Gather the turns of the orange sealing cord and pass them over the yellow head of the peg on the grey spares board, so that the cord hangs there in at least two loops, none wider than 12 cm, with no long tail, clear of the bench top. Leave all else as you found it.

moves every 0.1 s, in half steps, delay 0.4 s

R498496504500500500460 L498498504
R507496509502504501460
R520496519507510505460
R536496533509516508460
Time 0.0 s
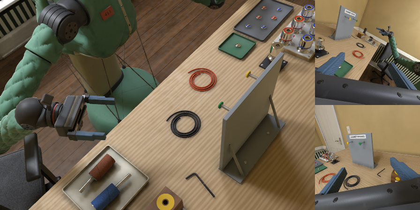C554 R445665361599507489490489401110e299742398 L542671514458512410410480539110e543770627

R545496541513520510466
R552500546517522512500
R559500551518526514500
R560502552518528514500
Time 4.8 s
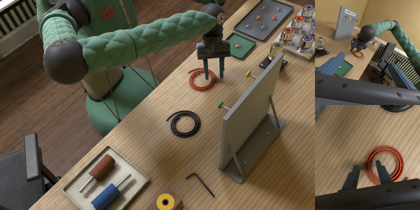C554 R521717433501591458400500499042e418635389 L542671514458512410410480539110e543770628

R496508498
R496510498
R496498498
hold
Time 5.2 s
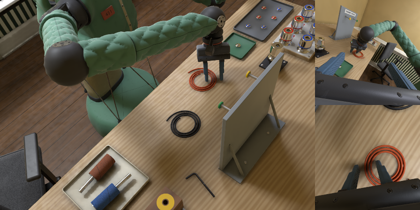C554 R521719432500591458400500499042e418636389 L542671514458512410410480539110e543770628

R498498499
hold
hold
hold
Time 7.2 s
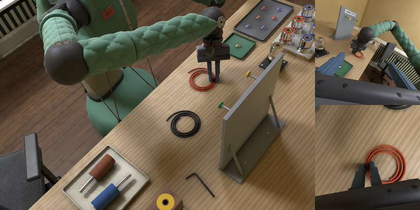C554 R521720432500591458400500499013e418636389 L542671514458512410410480539110e543770628

R498498499500500500497
hold
R498498499501500498497
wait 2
R496488500
R496476498500502500500
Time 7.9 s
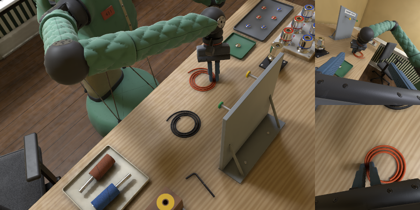C554 R521720432500591458400499499011e419635389 L542671514458512410410480539110e543770628

R496462498500506500500e503496503
R496454498499510497500e500492504
R497440497499516493500e497484507
R496428494499522491500e494478508
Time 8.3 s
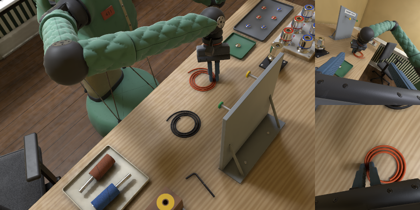C554 R521720432501591458400500498010e418635389 L542671514458512410410480539110e543770628

R496416489498526490500e491472511
R493410486498528490500e488470512
R493406482498530488500e486470512
R493402475499532487500e484470511
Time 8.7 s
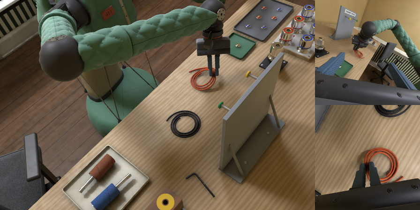C554 R521710432500591458400502505010e416632390 L542671514458512410410480539110e543770627

R491404470497532488500e484472511
R492410464497530488500e484476511
R492412457497532488500e485480509
R493416449498532488500e488482508
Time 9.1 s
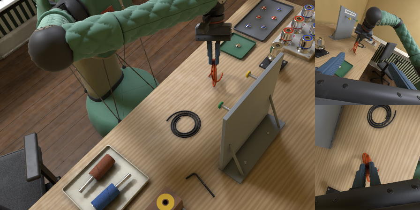C554 R520692429498590457403509524010e411624392 L542671514458512410410480539110e543770628

R499420441498530488500e491486507
R502430435498528488500e498490506
R506444435498522490500e505496504
R513458440498514495500e514502504
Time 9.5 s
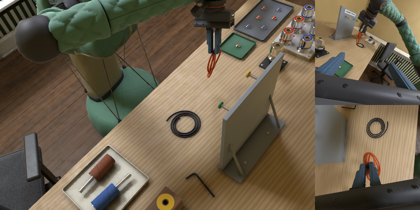C554 R519673422496590456413518545010e405618394 L542671514458512410410480539110e543770628

R518474449e523506503
R522484459498502499500e527508503
R520490469
R515494480
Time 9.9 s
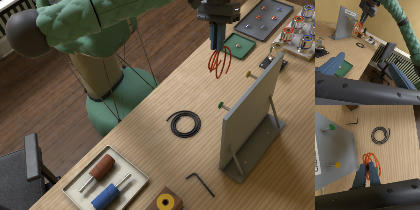C554 R520659409494590457425524561010e402615395 L542671514458512410410480539110e543770628

R507496490
hold
hold
hold
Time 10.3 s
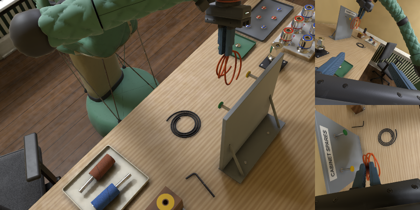C554 R525656400493590457427525563010e405615396 L542671514458512410410480539110e543770628

hold
hold
hold
R496496500
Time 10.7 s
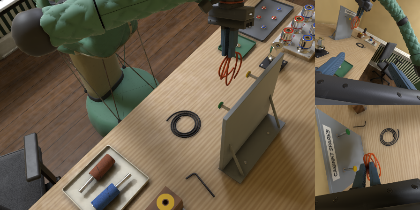C554 R526655399494590456426525563010e405615396 L542671514458512410410480539110e543770628

hold
hold
R497498501
hold
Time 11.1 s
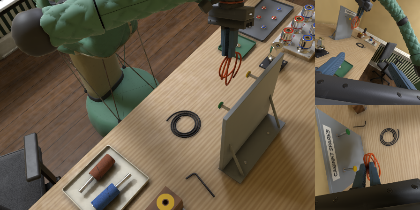C554 R526655399494590456426525563010e405615396 L542671514458512410410480539110e543770628

hold
hold
hold
hold
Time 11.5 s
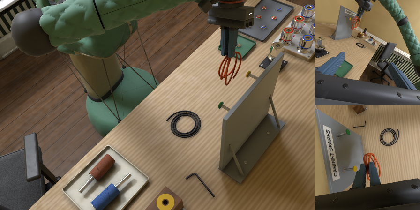C554 R526655399494590456426525563010e405615396 L542671514458512410410480539110e543770628

hold
hold
R505498493
R513498484e527516498
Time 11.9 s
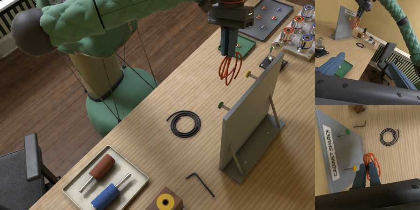C554 R526655399494590456426525563010e405615396 L542671514458512410410480539110e543770628

R523498477e536532492
R529498473499500497500e546550483
R532498472e553566477
R530498471e557580474
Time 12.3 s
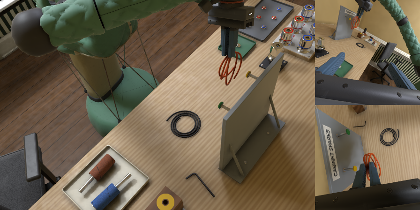C554 R526655399494590456426525563010e406615396 L542671514458512410410480539110e543770628

R527498472e565602471
R519500480e565618469
R507502488e548588479
Re527540494
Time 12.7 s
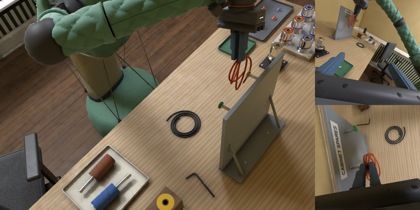C554 R533655394494590456427526563010e412623393 L542671514458512410410480539110e543770628

hold
hold
R497496501
hold
